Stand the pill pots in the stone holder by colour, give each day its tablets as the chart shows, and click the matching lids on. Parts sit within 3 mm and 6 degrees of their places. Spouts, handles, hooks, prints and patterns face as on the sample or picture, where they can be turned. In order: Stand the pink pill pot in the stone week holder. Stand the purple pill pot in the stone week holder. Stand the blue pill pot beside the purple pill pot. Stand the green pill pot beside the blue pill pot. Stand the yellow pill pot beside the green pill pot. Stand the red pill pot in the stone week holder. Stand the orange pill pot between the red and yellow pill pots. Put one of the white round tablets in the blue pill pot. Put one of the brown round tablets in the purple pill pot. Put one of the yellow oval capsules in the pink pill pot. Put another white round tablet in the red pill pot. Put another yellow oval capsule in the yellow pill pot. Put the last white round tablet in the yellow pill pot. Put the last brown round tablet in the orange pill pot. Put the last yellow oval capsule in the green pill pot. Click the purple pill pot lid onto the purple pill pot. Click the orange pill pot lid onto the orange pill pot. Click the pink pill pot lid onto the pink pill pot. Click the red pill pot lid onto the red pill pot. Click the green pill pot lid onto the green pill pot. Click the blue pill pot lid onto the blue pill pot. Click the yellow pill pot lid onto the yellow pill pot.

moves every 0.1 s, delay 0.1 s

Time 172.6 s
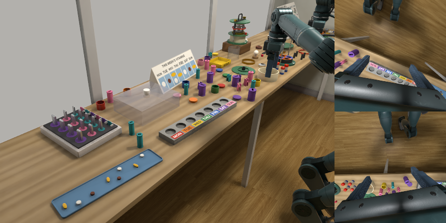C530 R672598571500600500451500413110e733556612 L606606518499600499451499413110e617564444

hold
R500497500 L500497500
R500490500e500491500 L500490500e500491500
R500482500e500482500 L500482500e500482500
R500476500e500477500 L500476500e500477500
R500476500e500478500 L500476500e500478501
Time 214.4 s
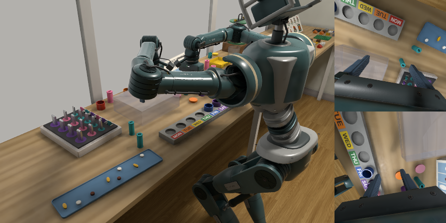C530 R528642555501600501424500565054e587587600 L482629507501600500439500421110e482579432

B504513480
B503509486
B501505493
hold
hold
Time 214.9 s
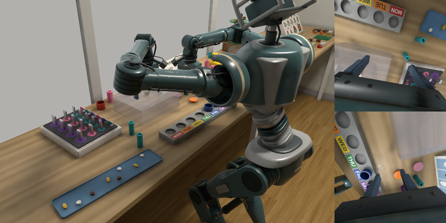C530 R526642557501600501428500570054e588587598 L477629513501600500433500425110e472579437

hold
hold
hold
R501500501
R508501509
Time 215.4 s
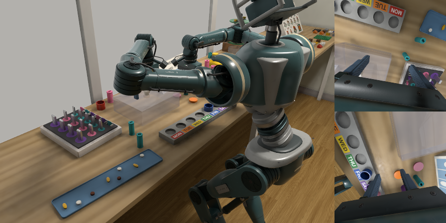C530 R526642557501600501428500570054e588587598 L478629512501600500433500425110e472579437

R517503519
R526504528500499500500
R531505535
R534505538499499500500
R534506538499499500500
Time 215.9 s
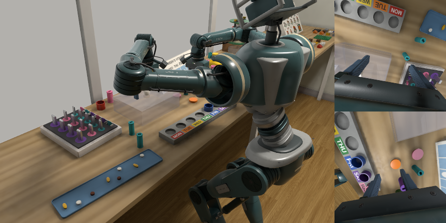C530 R538644570501600501428500569054e600588606 L478629512501600500433500425110e472579437

R534506538
R534506538500499500500
R534506538500499500500
R534508538500499500500
R534513537500499500500
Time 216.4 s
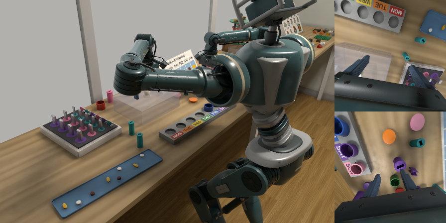C530 R556647591500600500426500568054e625591613 L478629512501600500433500425110e472579437

R531517533
R521517523
R510515512
R504510505500499499500
R502505502
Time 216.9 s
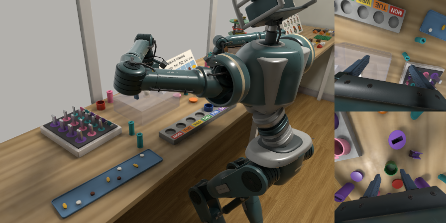C530 R567655603500600500426500567054e642595613 L478629512501600500433500425110e472579437

R500502501500500500500
hold
hold
hold
hold
R499508500
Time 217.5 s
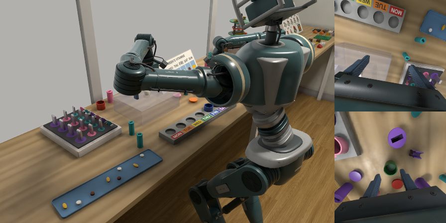C530 R567656604500600500425500567054e642596613 L478629512501600500433500425110e472579437

R498516500e497504500
R498521500e496506500
R499521500e498507500
R500517500e499506500
R500510500
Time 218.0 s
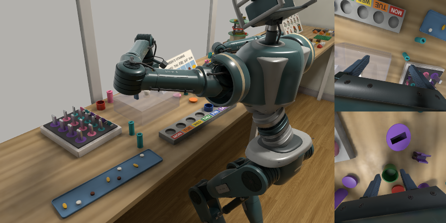C530 R567665604500600500425500567054e640598613 L478629512501600500433500425110e472579437

R499504500
hold
R500500500
hold
R500500500500500500478
hold
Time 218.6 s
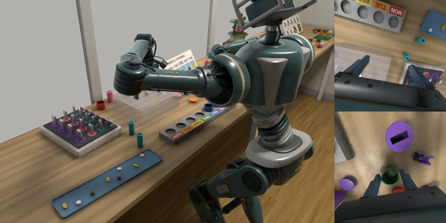C530 R566666604500600500425500567054e640599613 L478629512501600500433500425110e472579437

hold
hold
hold
hold
R500487500
R500473498
